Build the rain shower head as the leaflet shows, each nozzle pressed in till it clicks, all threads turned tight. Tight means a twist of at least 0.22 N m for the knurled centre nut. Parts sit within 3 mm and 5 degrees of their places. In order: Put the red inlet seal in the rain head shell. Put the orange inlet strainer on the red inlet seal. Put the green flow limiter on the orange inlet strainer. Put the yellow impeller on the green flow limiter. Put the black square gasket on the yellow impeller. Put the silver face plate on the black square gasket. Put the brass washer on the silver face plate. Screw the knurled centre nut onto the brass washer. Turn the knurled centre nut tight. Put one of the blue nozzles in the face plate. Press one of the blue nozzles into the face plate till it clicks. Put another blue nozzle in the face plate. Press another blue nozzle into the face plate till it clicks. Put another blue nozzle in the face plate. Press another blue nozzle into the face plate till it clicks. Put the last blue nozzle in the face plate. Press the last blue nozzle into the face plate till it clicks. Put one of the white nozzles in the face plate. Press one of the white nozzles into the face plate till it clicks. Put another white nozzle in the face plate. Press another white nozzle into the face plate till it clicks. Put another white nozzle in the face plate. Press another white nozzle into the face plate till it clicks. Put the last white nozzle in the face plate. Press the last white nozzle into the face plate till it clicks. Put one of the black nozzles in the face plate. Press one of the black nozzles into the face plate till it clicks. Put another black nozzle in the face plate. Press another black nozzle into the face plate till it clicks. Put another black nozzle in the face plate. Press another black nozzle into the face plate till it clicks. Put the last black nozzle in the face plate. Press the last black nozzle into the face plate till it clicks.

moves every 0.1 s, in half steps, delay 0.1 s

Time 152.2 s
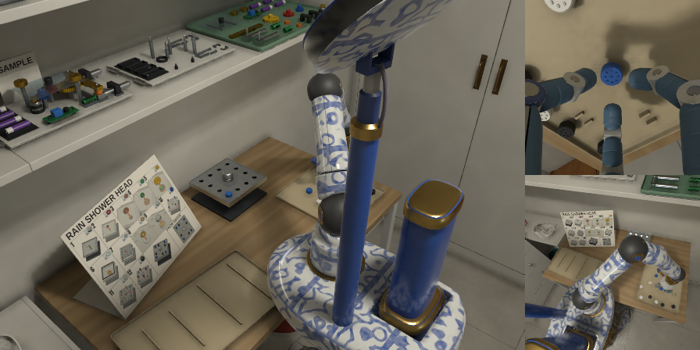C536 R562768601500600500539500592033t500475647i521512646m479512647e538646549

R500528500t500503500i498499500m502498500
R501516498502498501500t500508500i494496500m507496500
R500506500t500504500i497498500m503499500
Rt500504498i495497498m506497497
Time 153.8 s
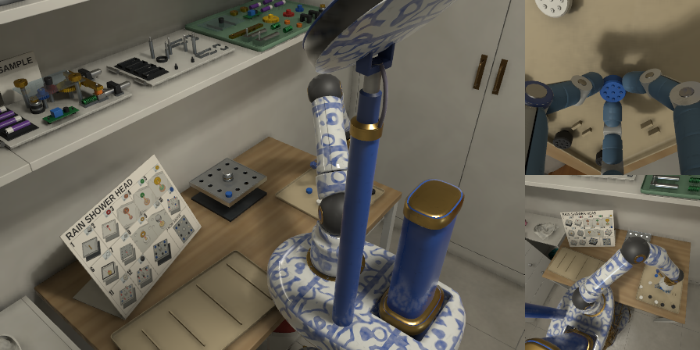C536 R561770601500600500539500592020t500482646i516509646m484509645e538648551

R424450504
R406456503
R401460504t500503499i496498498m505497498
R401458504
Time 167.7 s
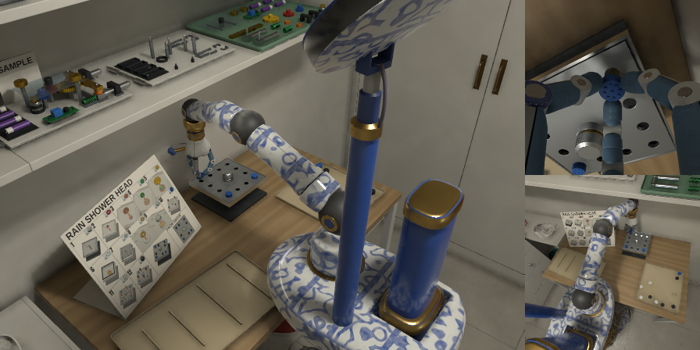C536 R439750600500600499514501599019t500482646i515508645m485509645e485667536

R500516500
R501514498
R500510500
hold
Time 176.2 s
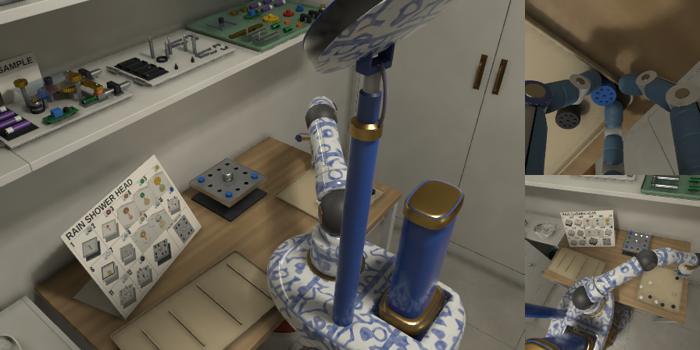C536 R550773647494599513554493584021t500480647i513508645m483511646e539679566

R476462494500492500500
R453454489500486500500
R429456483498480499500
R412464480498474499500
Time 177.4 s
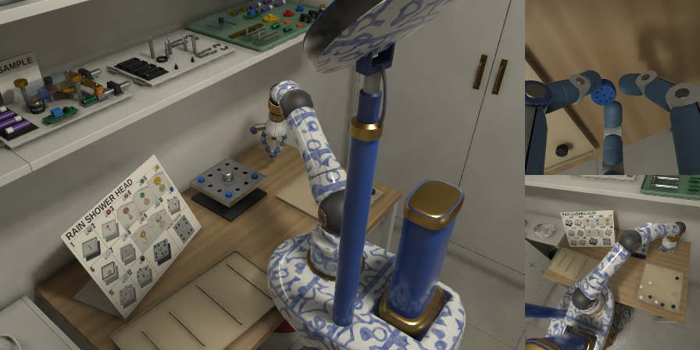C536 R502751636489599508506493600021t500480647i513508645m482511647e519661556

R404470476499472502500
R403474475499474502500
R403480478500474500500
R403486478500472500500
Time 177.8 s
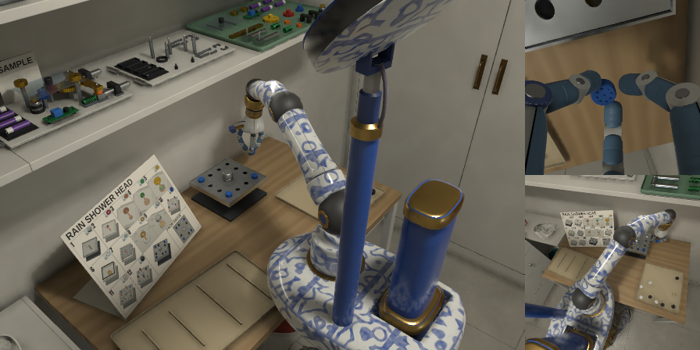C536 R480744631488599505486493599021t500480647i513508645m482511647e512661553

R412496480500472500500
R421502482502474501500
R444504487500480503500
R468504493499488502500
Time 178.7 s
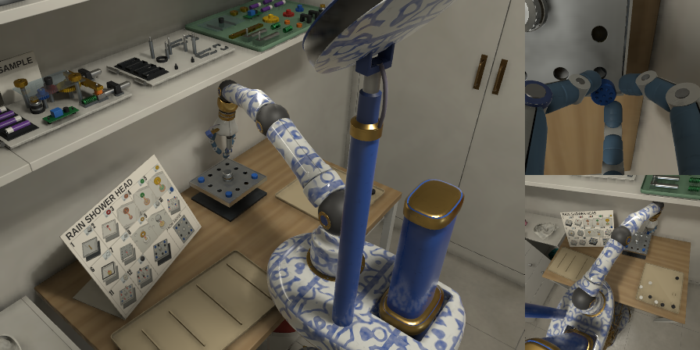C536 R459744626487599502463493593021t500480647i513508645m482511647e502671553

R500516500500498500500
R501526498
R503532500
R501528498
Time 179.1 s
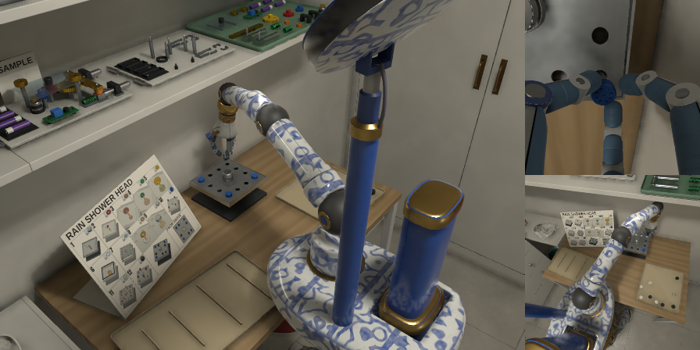C536 R459748626487599502462493592021t500480647i513508645m482511647e502672553

R500520500
R500514500
R500512500
hold
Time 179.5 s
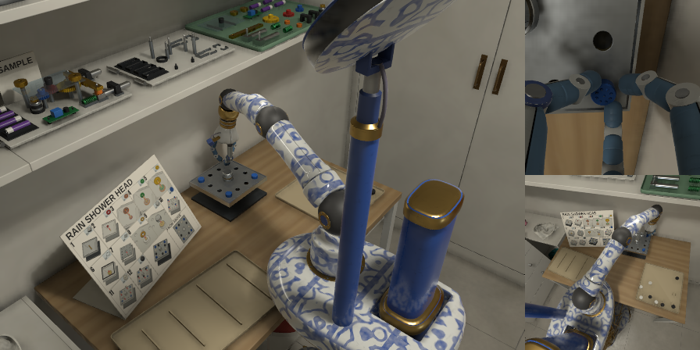C536 R459753626487599502462493592021t500480647i513508645m482511647e502673553

R500502500
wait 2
Rt500502499m501496499
Rt500501500m500499500
Rt500499500m499500500
Rt500499500i501501500m499501500
Rt500498500i502501500m498501500
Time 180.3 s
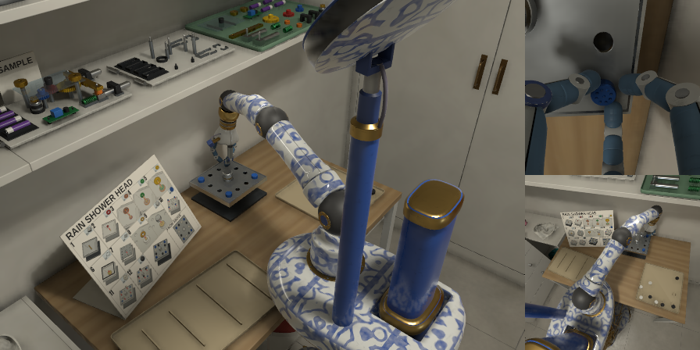C536 R459754626487599502462493592023t500479647i513508645m482512647e502674553

R500498500t500497500i503502500m498501500
R500490500t500496500i504502500m497502500
R500482500i505503501m498500500
R500478500t500499500i505503501
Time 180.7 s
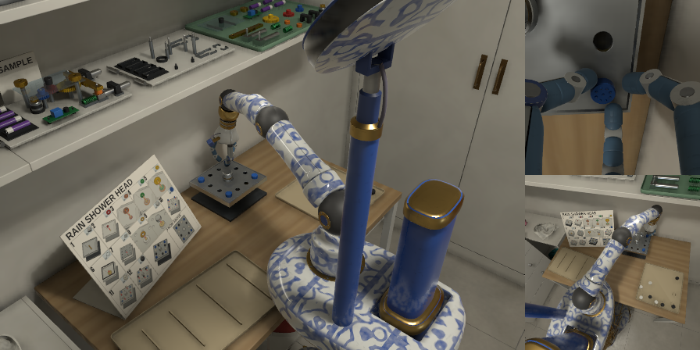C536 R459752626487599502462493592030t500475647i516510645m479513647e502673553

R500480500t500504500i500500502m502498500
R503488500500500497500t500506500i498498501m504497500
R506498499501500493500t500506500i496498501m504497500
R503502500499500492500t500506500i495497500m505497500
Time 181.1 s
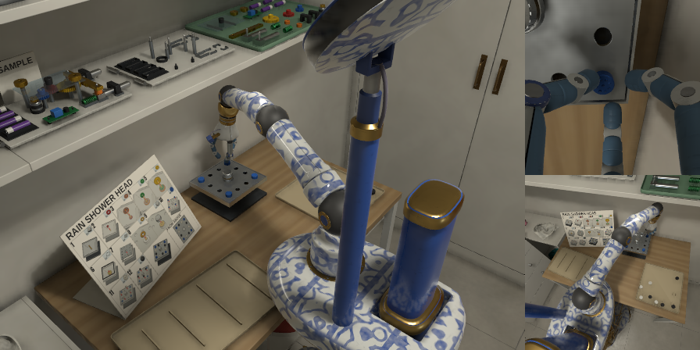C536 R460749626488599502462494592026t500479647i518510647m481511647e502672553

R503500500497500490500t500506500i495497500m505497500
R506502499497500490500t500506500i495497500m505497500
R506502499499500492500t500506500i495497500m505497500
R503502500499500492500t500506500i495497500m505497500
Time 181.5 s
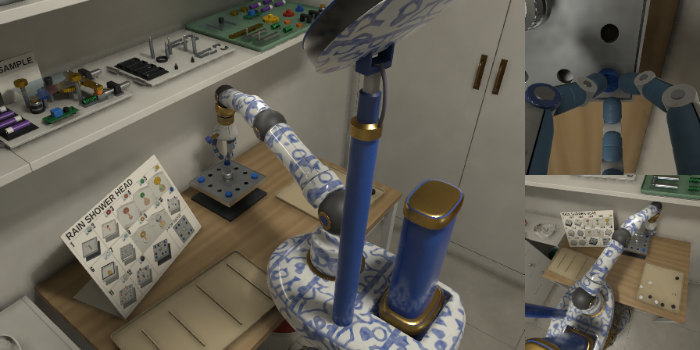C536 R461749626495600501462498592013t500487647i512507647m486508647e501676554

R503502500499500492500t500506500i494497500m505497500
Rt500506499i494497499m505497499
Rt500505499i495497499m505497499
Rm505497500
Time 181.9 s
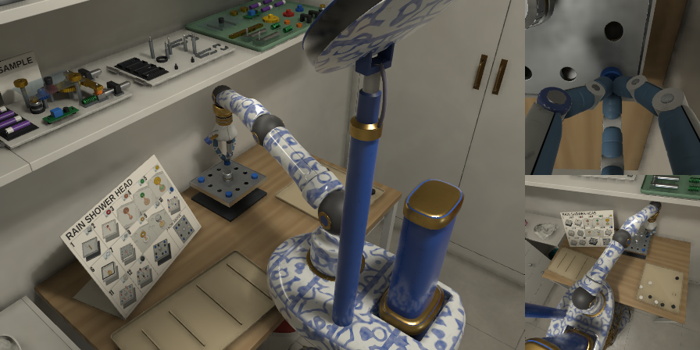C536 R461750626499600500462500592001t500493647i507505648m492505647e499680554

Ri496497497m503498498
R500500500t500505498i493495496m505497497
R500508500t500506497m505497496
R500518500
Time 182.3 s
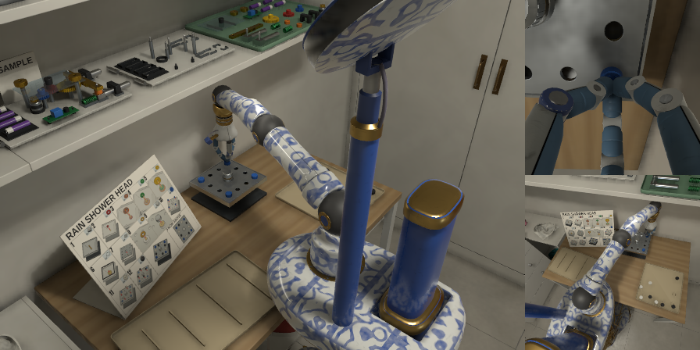C536 R461750626499600500462500592000t500493647i506504647m493504647e499680554

R500524500m505497497
R502528501
R502530501
hold
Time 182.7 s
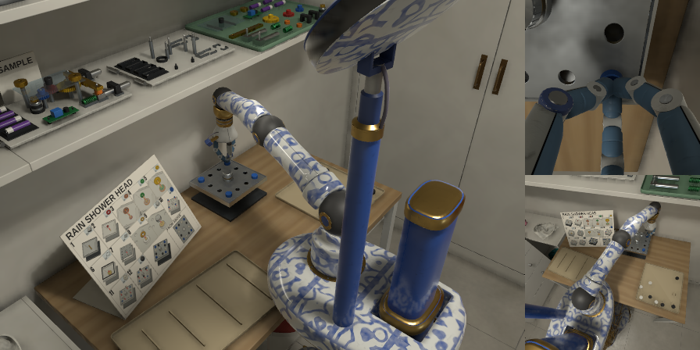C536 R461751626499600501462499592000t500494647i506504647m493504647e499681554

hold
R502510501
R502494501
R507484498t500499500i499499499m500500499
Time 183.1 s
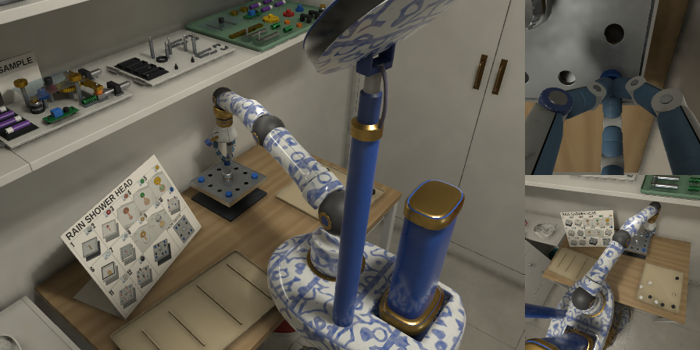C536 R461752626499600500462500592000t500494647i506504647m493504647e499681554

R515474491501502498500t500488500i509505499m491505500
R537474475501504498500t500481499i516508499m486508500
R562478459500508500500t500483500i516508500m486508501e512390456
R580476446500510500500m491505500e520386448
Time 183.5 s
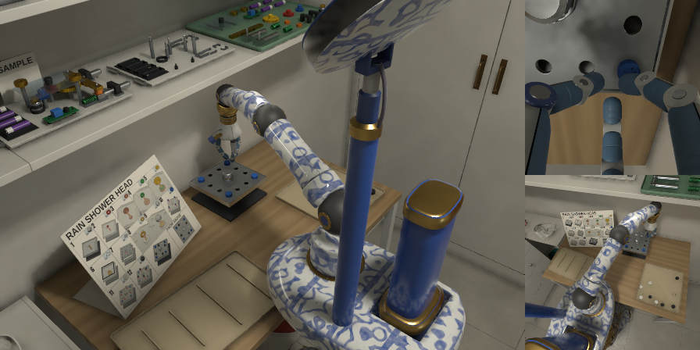C536 R467747623500600501464499593022t500479647i516509646m483509646e500671551

R589478440498512499500e529398449
R592486440498512499500
R592494440498512499500
R593500438498512499500
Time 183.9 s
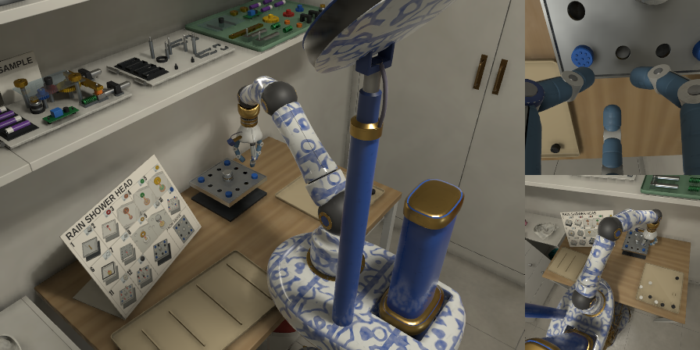C536 R486743610499600501472498596036t500474647i523513647m477513646e506648540

R592508440497512498500
R591516441497512498500
R590522443498510499500
R590524443498510499500
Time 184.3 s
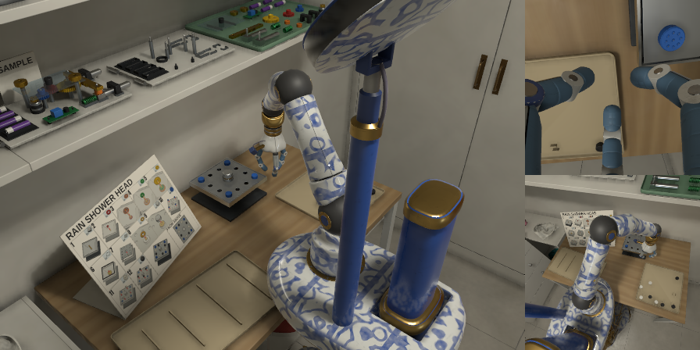C536 R506746597499600501481499598037t500473647i523513647m477513646e515636532

R590524443498512499500
R590526443498512499500
R587526443498512499500
R587526443498512499500
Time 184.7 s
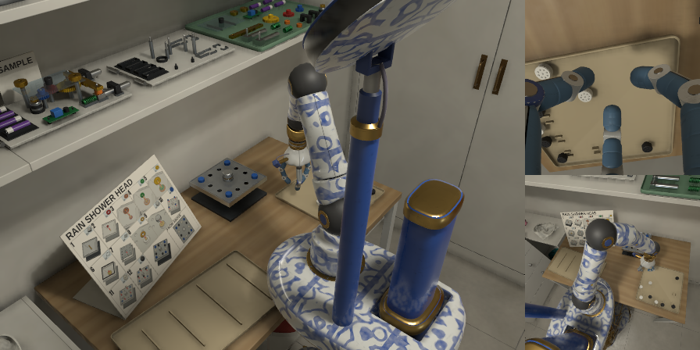C536 R526751584499600501489499599037t500473647i523513647m477513646e524630528

R588526442498512499500
R589526445498510499500
R589526445498510499500
R582524447500510497500
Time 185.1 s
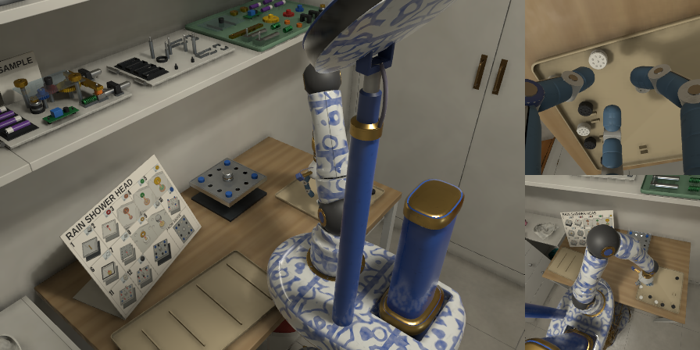C536 R545757572499600500498500600037t500473647i523513647m477513646e532628527

R572522452501510498500
R554516466500508500500
R533508480
R513504490498502499500
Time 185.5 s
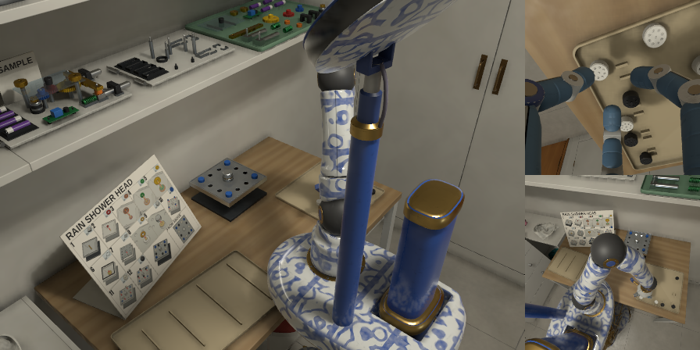C536 R559761563499600501504499600037t500473647i523513647m477513646e541627527

hold
hold
hold
R502504501502500501500
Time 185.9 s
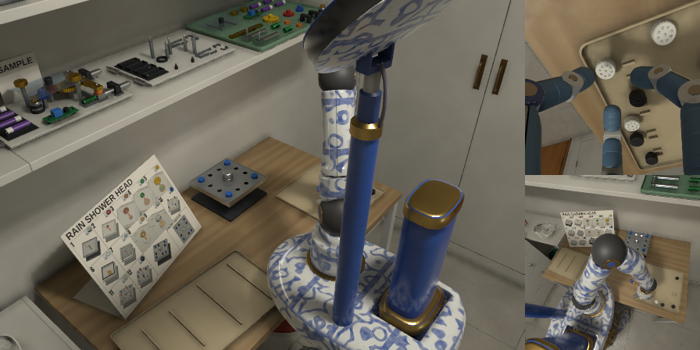C536 R560762562500600500505500600037t500473647i523513647m477513646e542627527

R502510501504500505500
R500520500506500512500
R500528497509500515500
R501532498510500513500
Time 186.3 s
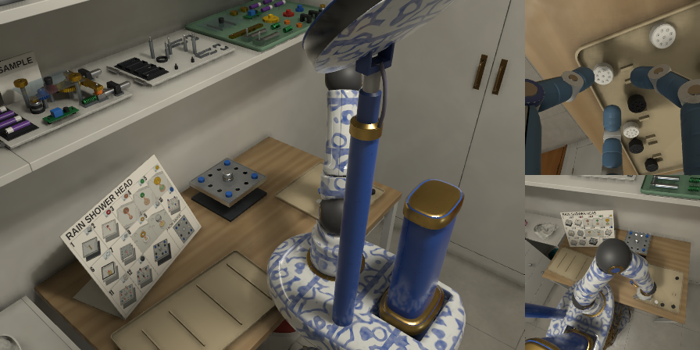C536 R560765562494600504505497600037t500473647i523513647m477513646e547628529

R501532498505500509500
R500528500
R499522502502500501500t500504500i497499500m502499501
R498512499t500510500i492496500m507496501
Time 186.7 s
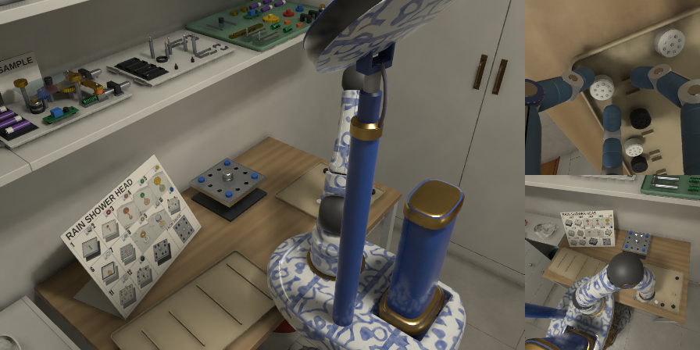C536 R560772562489599507505494600037t500474647i523513647m477513646e558632533

R501504498t500505499i496498499m503498499
R500502500t500505498i494497498m506497498
Ri496497498m505497497
R500502500t500504499i496498499
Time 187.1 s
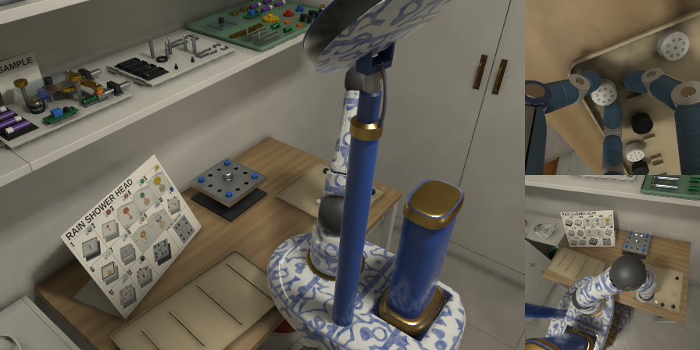C536 R560773562489599507505493600025t500480646i517510646m481511646e560633534

hold
Rm503496499
Rm502495499
hold
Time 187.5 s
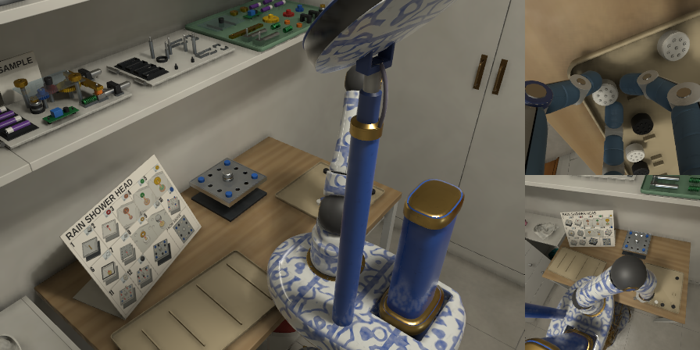C536 R560773562489599507505493600021t500481646i514508645m482512646e560633534

hold
R500490500
R496476502
R478462506500496500500
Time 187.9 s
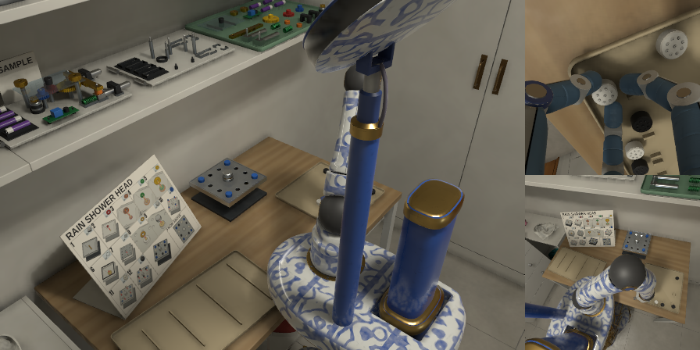C536 R560772562489599507505493600022t500481647i514508645m482511646e559633533

R456456511500492500500
R430458519500490500500
R415464525500488500500
R406468526500488500500
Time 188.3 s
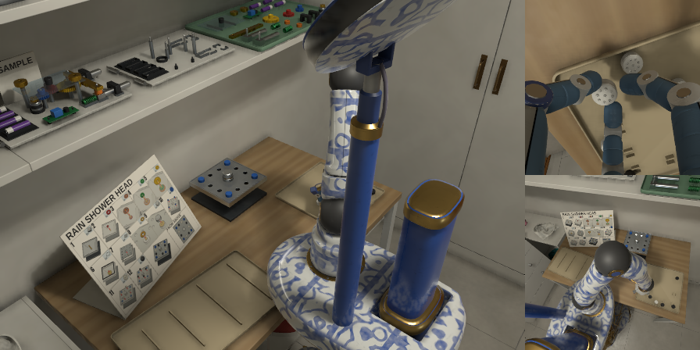C536 R548763565488599507499493600022t500480647i514508645m482511646e548627528

R404468526499486502500
R405468528499486502500
R408468527500488500500
R406468526502488501500
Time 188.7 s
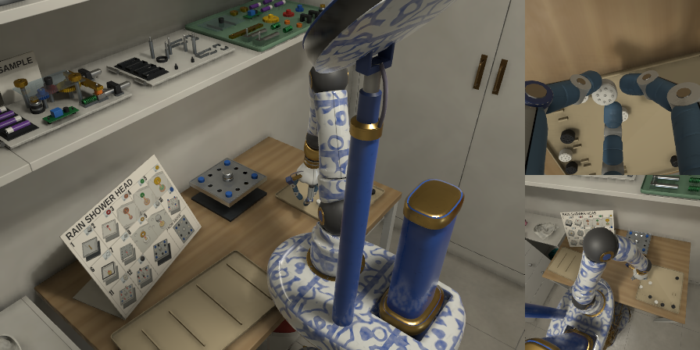C536 R528756571488599505489494599022t500480647i514508645m482511646e536625524

R408468524500486503500
R406468526500486503500
R406468526500488500500
R405472525500488500500
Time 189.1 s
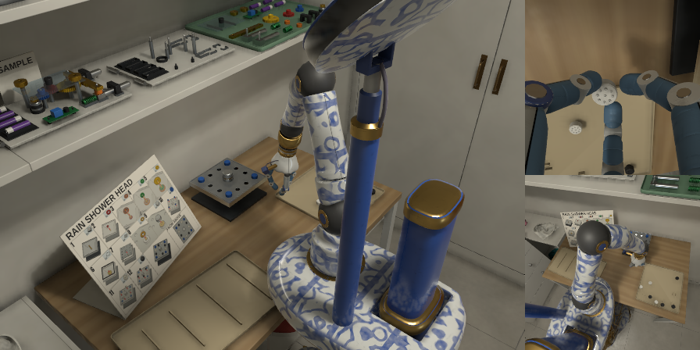C536 R507749577487599504480493598022t500480647i514508645m482511646e528626521

R406476526500488503500
R405480528500488503500
R405486528502486501500
R409494526502486501500
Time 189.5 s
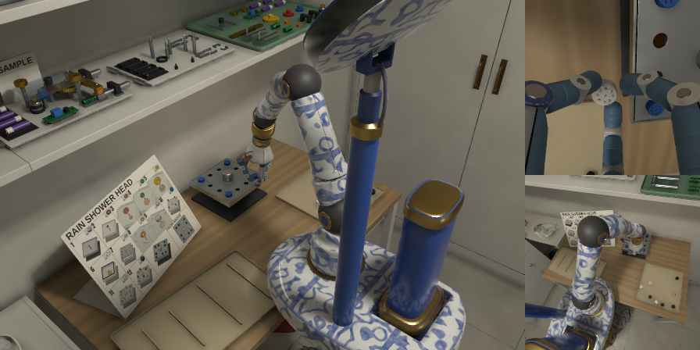C536 R486744583487599503471493595022t500480647i514508645m482511646e519629523

R423502521500488503500
R445504516500492503500
R465504509500496500500
R485502503502498501500
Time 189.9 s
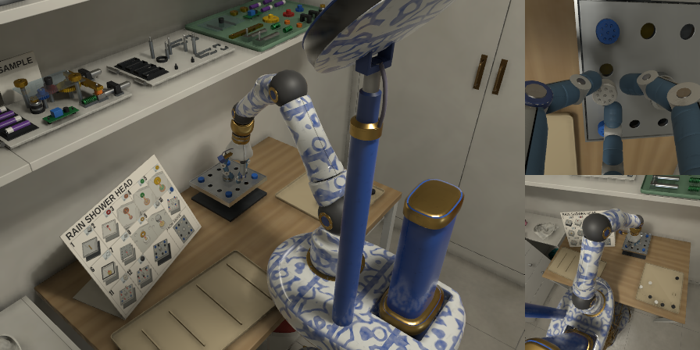C536 R471744587486599501463494593022t500480647i514508645m482511646e512634527

hold
hold
hold
hold
R503508500
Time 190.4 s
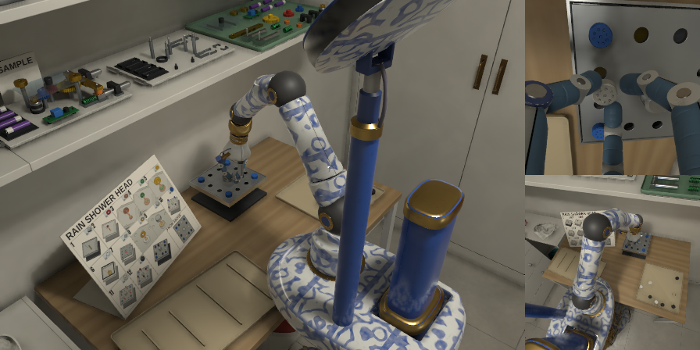C536 R470744587486599502463493593022t500480647i514508645m482511646e511635527

R503518500
R503526500
R503530500
R501528498
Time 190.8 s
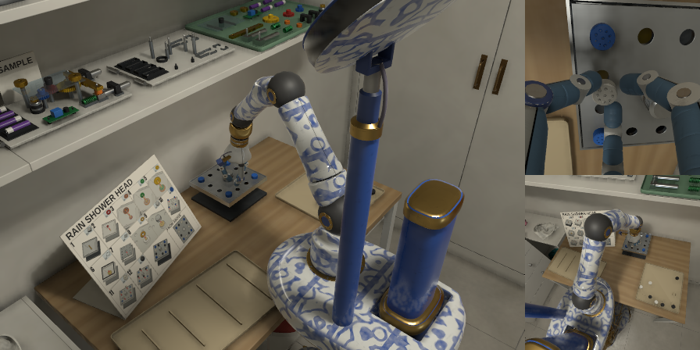C536 R471748587486599502463493593022t500480647i514508645m482511646e510636529

R500522500
R500516500
R500512500
hold
